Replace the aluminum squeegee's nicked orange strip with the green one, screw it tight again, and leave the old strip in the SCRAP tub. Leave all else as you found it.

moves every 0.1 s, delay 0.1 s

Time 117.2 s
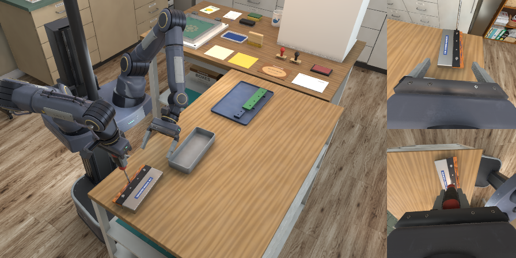C541 R441703433508598517418497558029e364650454 L463728469462555426411500545104e479638564

R511499515513539505500 L485440471497500502500
R512501515513538506500 L485462470497500502467
R511503514513538507500 L488480476
R511504516514538508500 L492493486498500501500
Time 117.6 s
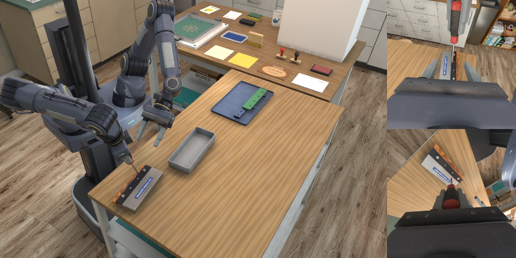C541 R446704439515594530469475592029e367649455 L457706457461551424411500545064e468631566

R510505515515536509500e503503498 L497498495
R508507512515536510500e503505496
R505509508515535511500
R501507504513528510500
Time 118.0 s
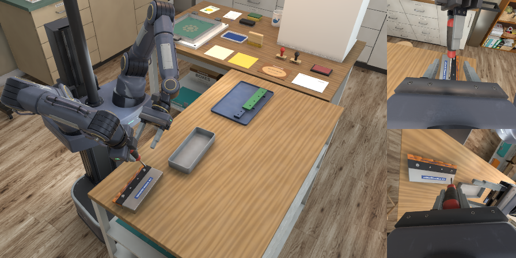C541 R450707444521589541522455587029e367650454 L456706456461550423411500545060e468631565

R500503501509519507500
R499501500505510504500
hold
R499499501500501500500
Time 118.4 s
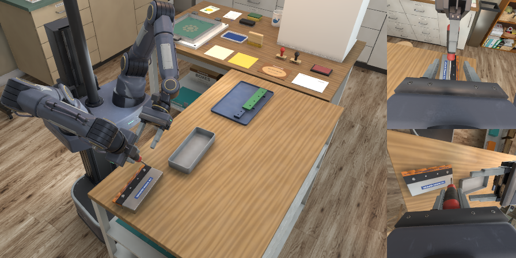C541 R450708444522586545540450577029e367650454 L456706456461550423411500545060e468631565

hold
hold
L499500500
L497502497
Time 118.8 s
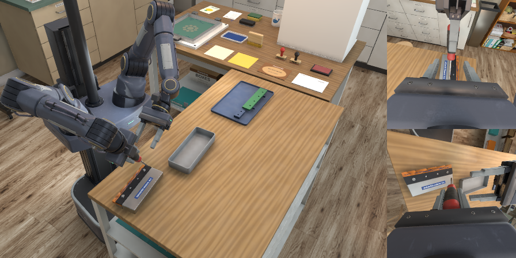C541 R450708444523587545540450577029e367650454 L456706456461550423411500545060e468631565

L494506490500499501500
L491510483
L489513478
L488513478
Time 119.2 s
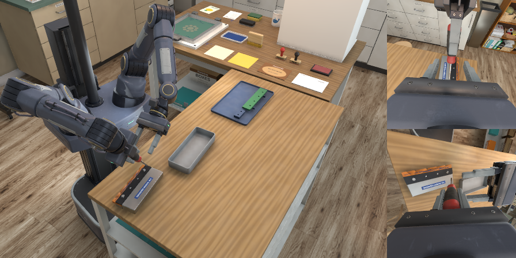C541 R450708444523587544540450577029e367650454 L454709450461550423411499545060e469633561

L491510484500500501500
L494506491
L497502496
hold
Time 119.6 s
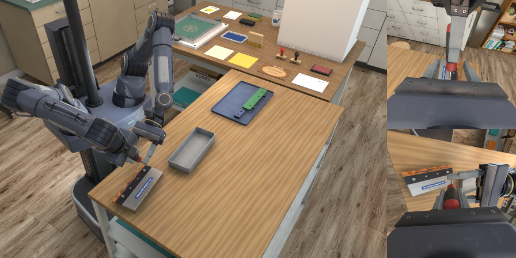C541 R450708444523587545540450577029e367650454 L450714444460550423411498545060e469638553

L500499501
L500499501500499500460
L500499501500499500460
L500499502499500500460
hold
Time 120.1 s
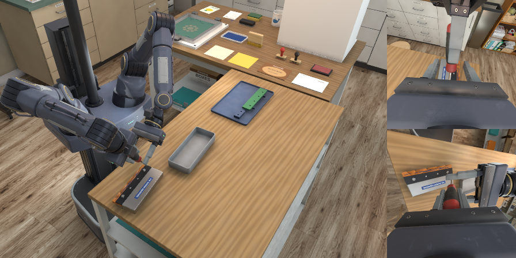C541 R450708444523587545540450577029e367650454 L450713443461550423410498544060e470638553

L500500502500500500460
L500499501500500500460
L500499501500500500471
hold
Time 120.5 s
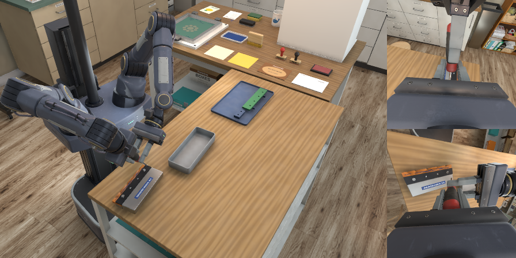C541 R450708444523587545540450577029e367650454 L450714444461550422410499544026e470638553

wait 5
L500499502
hold
hold
R500499501500500500526
hold
hold
hold
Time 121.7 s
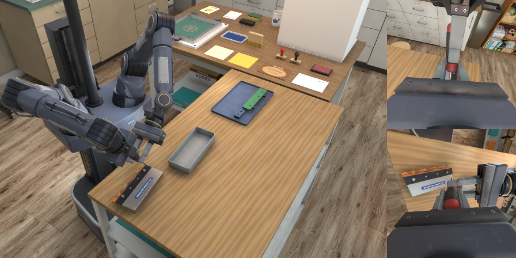C541 R450708444523587545540450577037e367650454 L450714444461550423410499544026e470638553

hold
hold
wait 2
R498495499
R496486495
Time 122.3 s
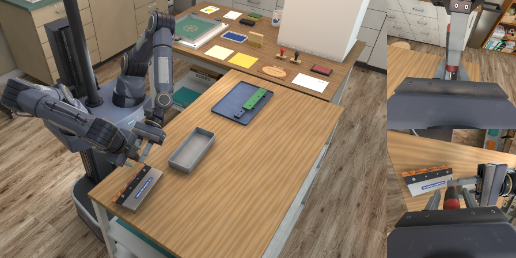C541 R450708444523587545540450577055e367650454 L450714444461550423410499544026e470638553

R494475489
R491465484
R490465482 L501499504500503495500
R490471482499500500500 L503499508500508486500
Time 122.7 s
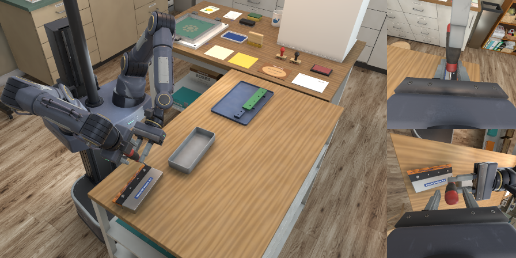C541 R448699439523587545540450577055e368649455 L450714444461550423410499544026e470638553

R487480477498500501510 L510498518500514476500
R480487468497500502500 L520498532501519470500
R476505464496499502500 L531499546502523467500
R475530469496499501500 L537501555503526467500
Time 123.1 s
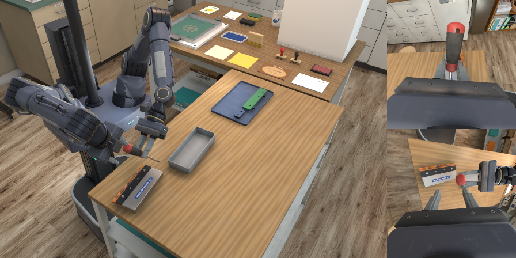C541 R442690428522588543541452578055e370650454 L455713451464561429423524559026e465633557

R479553482497500501500 L542502560503528468500
R487565498497501502500e479509491 L542503562504529470500
R495570510496500502500 L544504563505530471500
R501568517496500501500 L544505563506532473500
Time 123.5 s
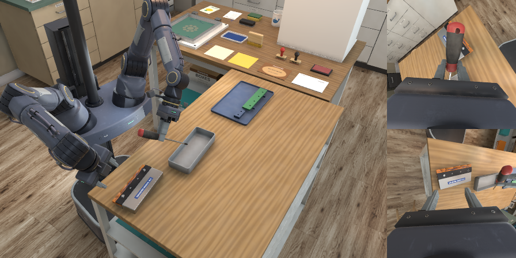C541 R433712420519590538542457580065e363655450 L473714477473580446475548584026e463627572

R503556518497500501500 L544506562506533475500e501497521
R503540515497500501500 L543506562507534477500
R502523509497500501500 L542506562509536478500
R501508504 L543506561510536480500
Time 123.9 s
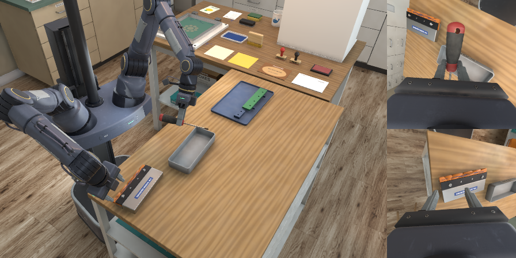C541 R434733426518592535542461582065e362657449 L489716498481591462525542587026e464626580

R500502502 L545507563511538482500
L544507562511538484500
R500499501 L542508561512538486500
L542508561513538488500
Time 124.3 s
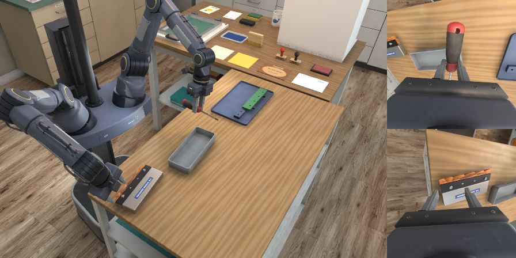C541 R435735427517593534542462582065e362657449 L508719523492598483575517564026e466626586

L542509560513538491500
L543510560511538494500
L542511558507538497500
L542512558504539499500
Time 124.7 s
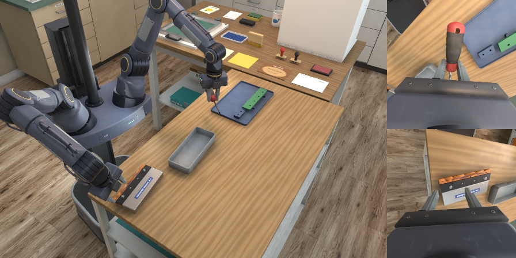C541 R435735427517593534542462582065e362657449 L525723548501600502599499517026e469627589

L540514556502539500500
L539516555501538501500
L539521555501533501500
L538525552501524501500
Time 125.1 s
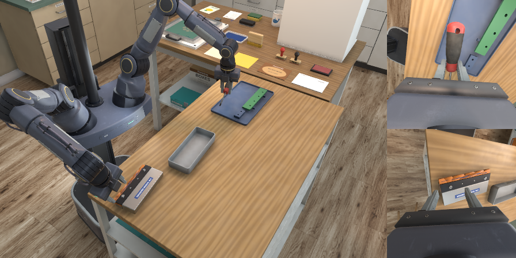C541 R435735427517593534542462582065e362657449 L542729571503600505593499463026e477632593

L531528543500514500500
L523531533
L514526521
L506515509
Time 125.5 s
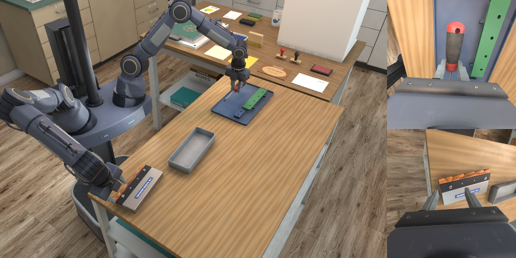C541 R435735427517593533542462582065e362657449 L556741589502600504582500442026e488641596

L501506502
hold
hold
hold
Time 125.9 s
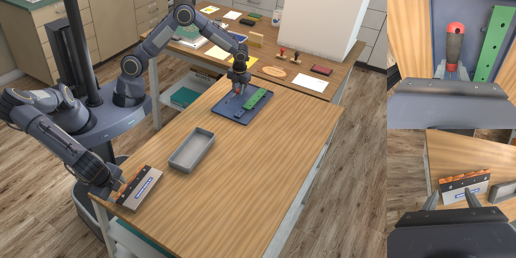C541 R435735427517593534542462582065e362657449 L558745591503600504582500442026e491643597

hold
hold
L499499499
hold
L499499499
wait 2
L499500500
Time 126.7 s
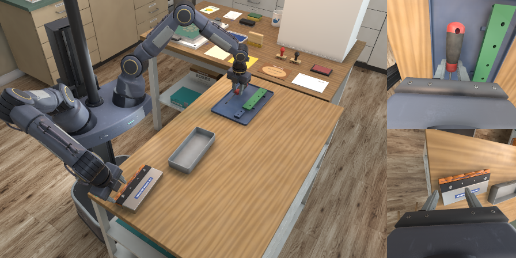C541 R435735427517593534542462582065e362657449 L558745591503600504582500442026e491643597

L499502500
L499507500
L499511500
L499511500500499500500
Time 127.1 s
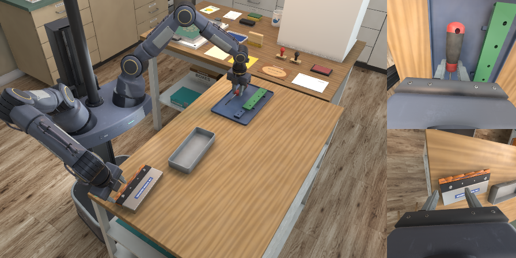C541 R435735427517593534542462582065e362657449 L558748591503600504582500442026e492644596

L499509500
L499505501
L499502501500500499526
hold
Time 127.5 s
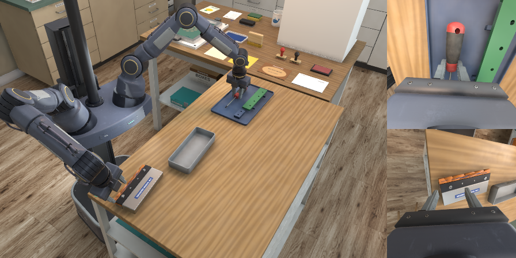C541 R435735427517593534542462582065e362657449 L558751591503600505582500443026e493646596

L499500500500500500500
hold
hold
hold
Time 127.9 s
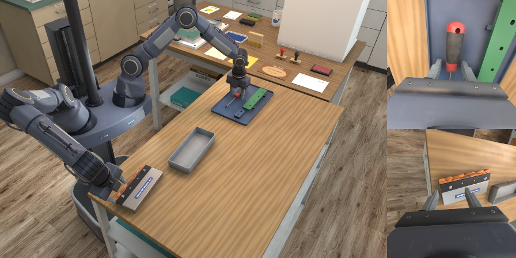C541 R435735427517593534542462582065e362657449 L558751591503600505582500443052e493646596

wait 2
L498495500499496500513
L497490498498492501500
L491479490497487501500
L483470481496484501500
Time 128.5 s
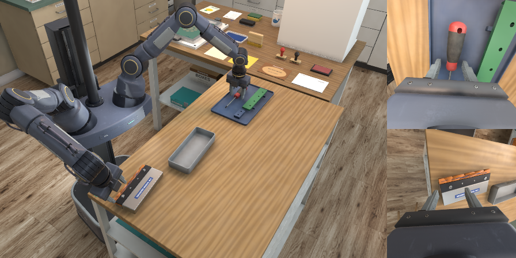C541 R435735427517593534542462582065e362657449 L557749590502600503586500450059e491644596

L472465467496482502500
L464468458496482503500
L459473449496483503500
L456478447496482503500
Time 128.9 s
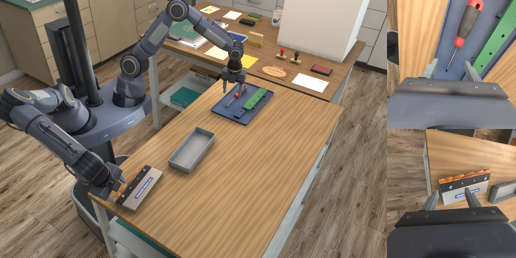C541 R435735427517593534542462582065e362657449 L545736575499600497596500473065e480634594

L456484448496482503500e477485492
L455486446496482504500
L454489445496483504500
L455491446497483504500
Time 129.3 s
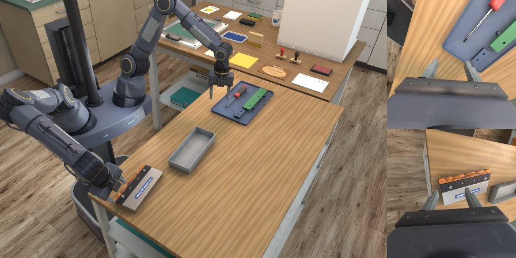C541 R435735427517593534542462582065e362657449 L529730556497600492600503495065e472629592

L454493445497482505500
L455493445496482505500
L455495446496482505500
R499499501 L455496446497483505500
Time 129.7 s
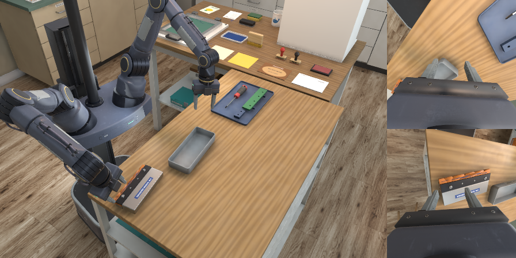C541 R435735427517593534542462582065e362657449 L510726533494599487598509520065e468627589

L454498444497482506500
L454499444497482506500
L455500446497482506500
L454501445497483506500
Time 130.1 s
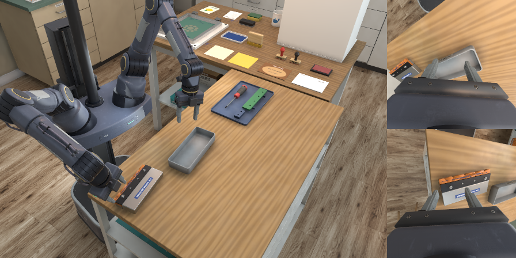C541 R435735427517593534542462582065e362657449 L489726507490598481587518545065e464626576

L454503445497483506500
L455504445498482506500e485506459
L456506446498483507500e482508458
L456509446498483507500
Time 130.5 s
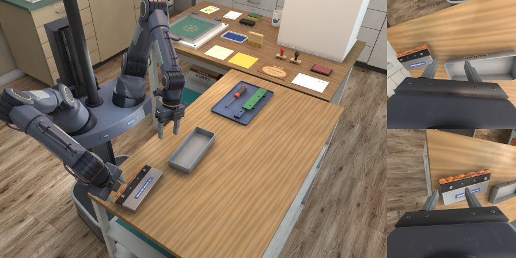C541 R435735427517593534542462582065e362657449 L471727484488596475572526565065e458629560

L460514452497483507500
L467516460497483507500
L479514475498485507500
L490511487499488506500
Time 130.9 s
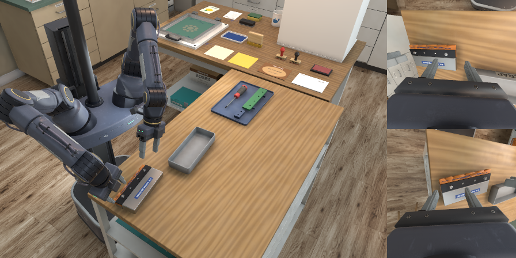C541 R435735427517593534542462582065e362657449 L455733465485594469551534579065e452634547

L498505496499492504500
hold
L500499502
hold
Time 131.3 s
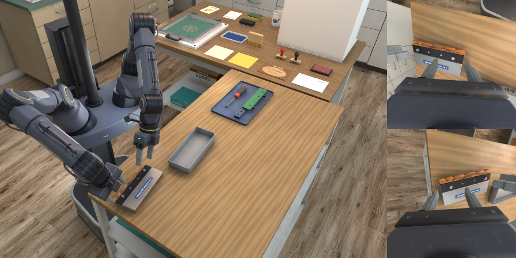C541 R435735427517593534542462582065e362657449 L453735463483593467542537583065e452635545

hold
hold
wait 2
L501500503
hold
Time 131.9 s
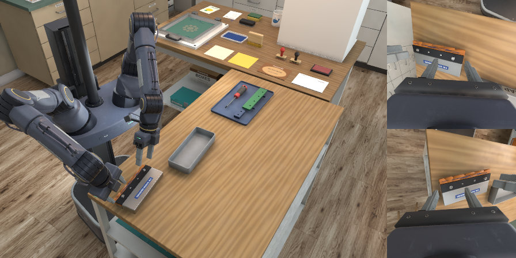C541 R435735427517593534542462582065e362657449 L453735463483593467542537583065e452635545

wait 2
R500499502
R501500503 L500500500
R502504505 L499504499499500500500
R502508505499499501500 L498508498
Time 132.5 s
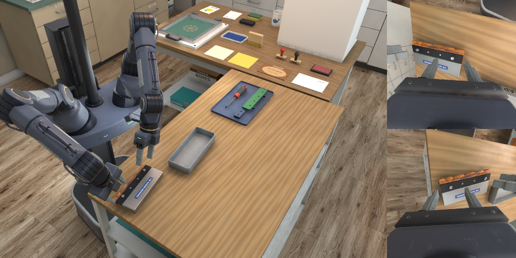C541 R435735427517593534542462582065e362657449 L453736463483593467542537583065e452635545

R502512504 L498512499
R501516503 L499515499
R500517503 L500516501
R500515502 L500514501
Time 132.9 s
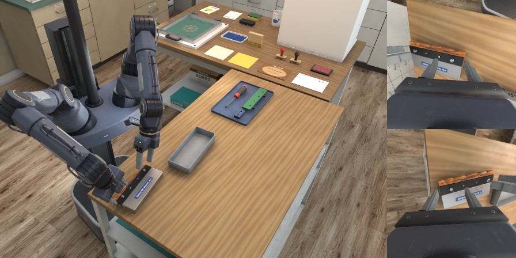C541 R435741429516593533542463583065e363659447 L453742462483593467542537583065e453638542

R500510502 L499510501
R500506503 L499506500
R502502505 L498502498
R503500506 L498500496
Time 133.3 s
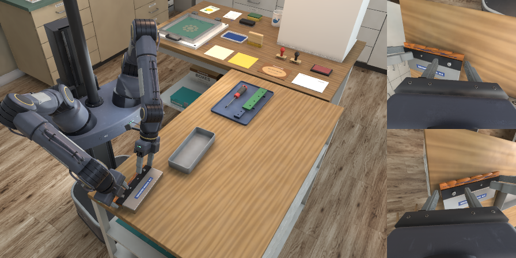C541 R436745429516593533542463583065e364660447 L452745462483593467542537583065e454639540

R503499506 L498499496
R501499505 L499499498
hold
hold
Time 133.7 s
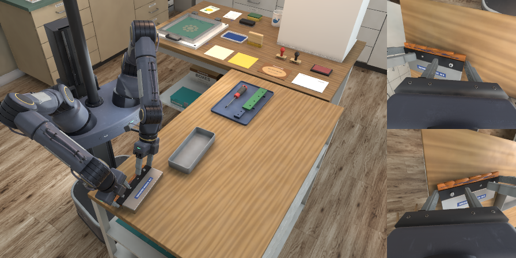C541 R436746430516593532542464583066e364660447 L452746461483593467542537583066e453640539

hold
R502497504 L499497498
R502494504 L499495498
R502491504 L498491499
R502490505 L498490499
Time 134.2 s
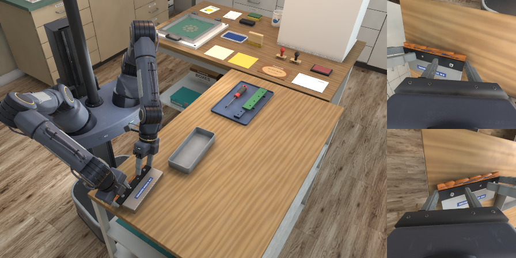C541 R436745430516593532542464583066e364659448 L452745461483593468542536583066e453639539

R502492505 L498492499
R502495504 L499494498
hold
hold
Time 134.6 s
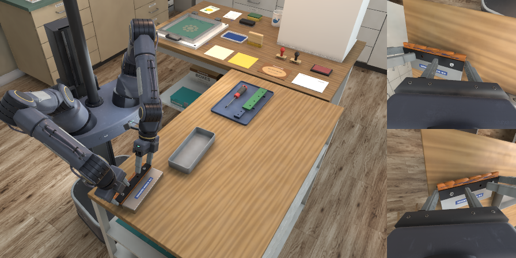C541 R436743430516593532542464583066e364658448 L452743461483593468542536583066e452638540

L498497499
hold
R502498504
R501495504 L498494498
R501491504 L498490498
R501488504 L498487499
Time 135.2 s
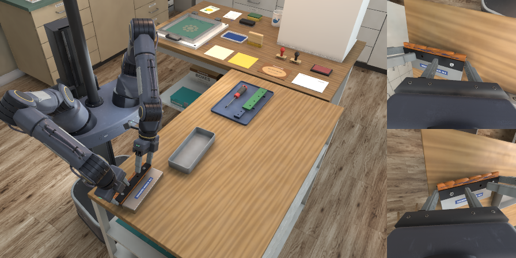C541 R436742430516593532542464583066e364658448 L452742461483593468542536583066e452638540

R501487505 L497487500
R498489508 L494489502
R494491511 L491491506
R488495516e486494504 L485494510
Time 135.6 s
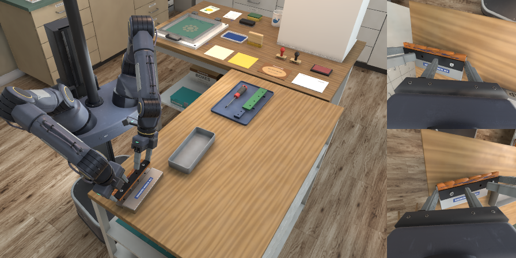C541 R435737431516593532542464583066e362655450 L450738462483593468542536583066e451635544

R484498519 L481497513
R482502520 L479501514
R483505519 L479505514
R485510518 L482510513
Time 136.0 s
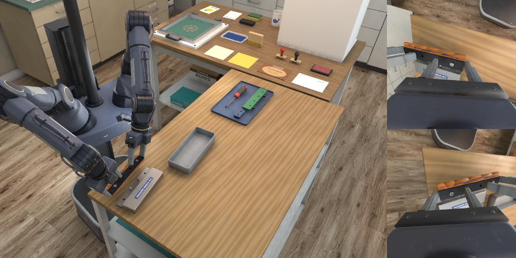C541 R427739437516593532542464583066e355651453 L443739468484593468542536583066e447633547

R488513515 L485512510
R493513511 L490512506
R497511508 L493511502
R499510506 L496510500
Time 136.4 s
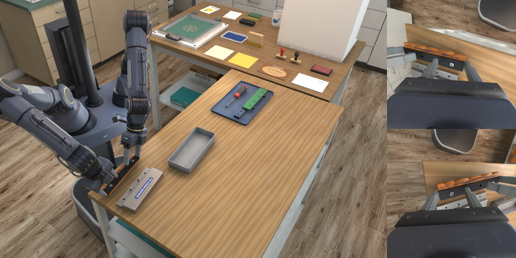C541 R423744441516593532542464583066e353651453 L439744471484593468542536583066e447633545

R501509504 L498509499
R501508504 L499507499
R501507503 L499506499
R500504501 L500504502
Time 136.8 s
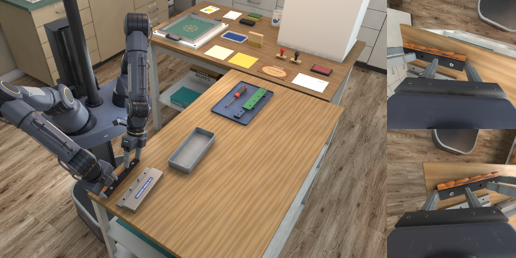C541 R423748441516593532542464583066e353652452 L439748472483593468542536583066e447635544

R498501497 L502501505
R497499496 L503498507
R498499496 L502499507
R499499498 L501499504
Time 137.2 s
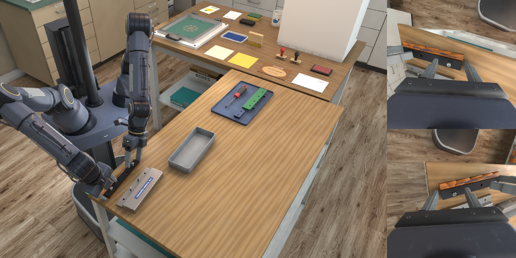C541 R422748439516593533542463583065e353654451 L440749473483593467542537583065e449634544

hold
hold
hold
R500494502 L500494502
R500489502 L500488502
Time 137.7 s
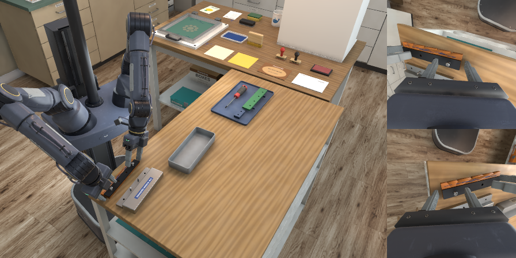C541 R422748439516593533542463583065e353653452 L440748473483593467542537583065e449634545

R500487502 L502482503
R500488501 L506478506
R500487500 L517472514
R499486499 L528469524500499500500
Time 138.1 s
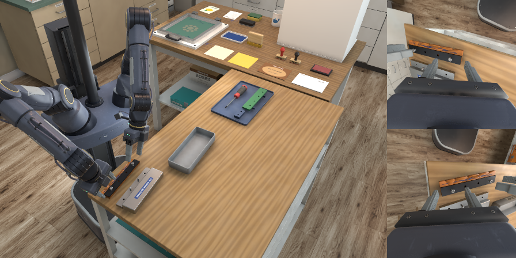C541 R422744439516593533542463583065e352652453 L442741475483593466542538583065e448631549

R499485498 L541470533
R499484496 L549475540501497501500
R498485494499497499500 L553481543503493502500
R497486492498494498500 L554485544505488503500
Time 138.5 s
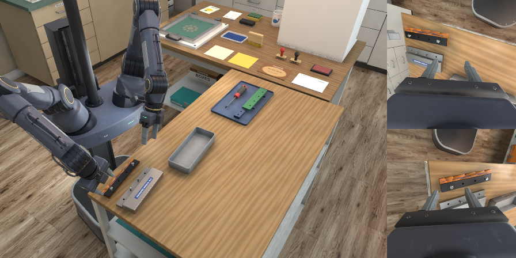C541 R422737437516593533540463584065e351649455 L462729491484593467537537585065e456625570

R496487490496489497500 L555489544507485503500
R495488489494484497500 L555491545507483503500
R495490487492481497500 L555493544507483502500
R495491487492480496500e497503497 L556494546507483502500
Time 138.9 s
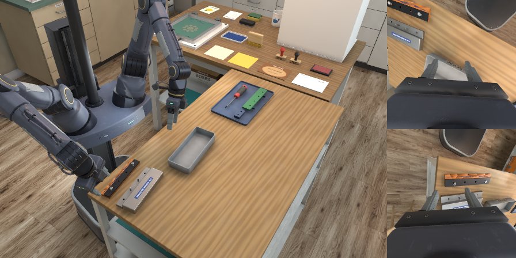C541 R420732432514595529521469593065e351649456 L485725508486595472516530594065e459624580

R495492486492480496500 L556496545507483502500
R494494486493480497500 L555498544507483502500
R494494485493480498500 L556499545507483502500
R494495484493480498500 L556499545506483502500
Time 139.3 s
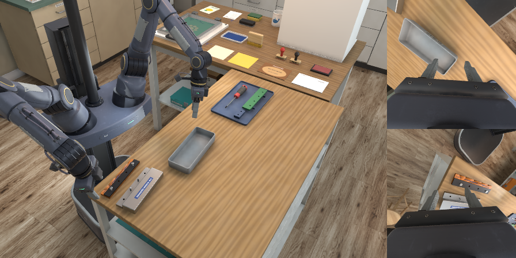C541 R418730425511597522491478597065e349650455 L508723527489597479491521597065e464625583

R494496485493481498500 L554500544506483501500
R494496485494481498500 L554501544506483500500
R494496484494480499500 L556503546506482500500e522513486
R494497484494479499500 L556504545506482500500
